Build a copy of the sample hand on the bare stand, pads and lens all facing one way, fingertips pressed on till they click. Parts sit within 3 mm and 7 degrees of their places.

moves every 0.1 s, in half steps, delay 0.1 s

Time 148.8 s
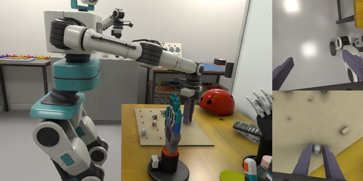C517 R570602468500600500567500574017e514517421 L470540585500600500507500400128e414505623

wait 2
R500496500
R500476497
R498450491502494499500
R492422476500476500500
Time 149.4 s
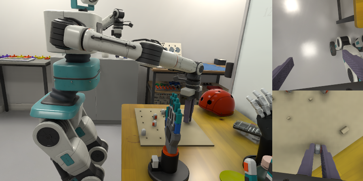C517 R570599467500600500567500575017e514514418 L470540585500600500507500400128e414505623

R484404457500458500500
R478398439500446500500
R470402425500440503500
R467408415500438503500
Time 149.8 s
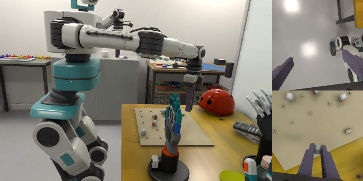C517 R565576454501600500534500594017e511503401 L470540585500600500507500400128e414505623

R466414410500438503500
R465420406500440503500
R464424401498438501500
R463428400498436501500
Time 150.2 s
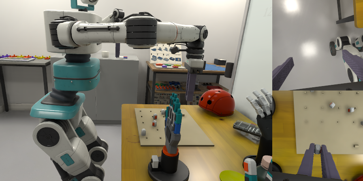C517 R559560437501600500494500600017e502496383 L470540585500600500507500400128e414505623

R462432395498436501500e443474433
R461436394500436503500
R461442391500436503500
R461446391498434501500
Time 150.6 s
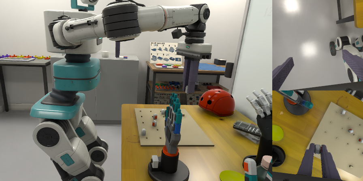C517 R549544411501600500444500583017e488492369 L470540585500600500507500400128e414505623

R459450388498430501500
R457456386498428501500
R460466387498426501500
R461482391498426501500
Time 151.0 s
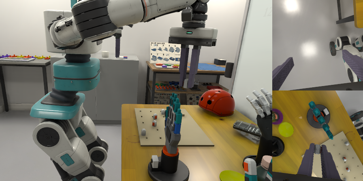C517 R541535390501600500412501548017e475493359 L470540585500600500507500400128e414505623

R464500401498428501500
R474524424498436501500
R482544448498450501500
R492546473497472500500
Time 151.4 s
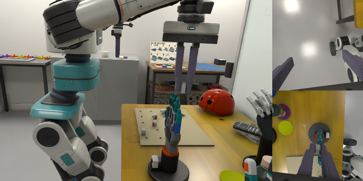C517 R534539370500600500400500496017e465497354 L470540585500600500507500400128e414505623

R497536492
R500520500500500500500
hold
hold
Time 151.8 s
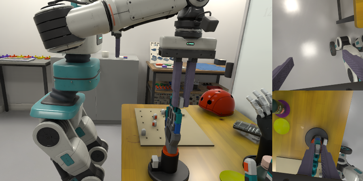C517 R534544369500600500400500492017e463498354 L470540585500600500507500400128e414505623

hold
R500500503500502500500
R500504503500504500500
R500508503500504500500
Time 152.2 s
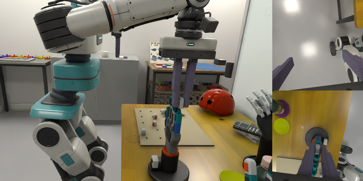C517 R534544369500600500400500494017e463498354 L470540585500600500507500400128e414505623

R500510500
R500510500
R500512500
R500512500
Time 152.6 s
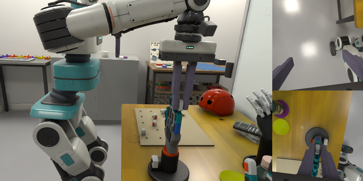C517 R534547370500600500400500494017e463499353 L470540585500600500507500400128e414505623

R500514500
R500516500
R499518498
R499520498
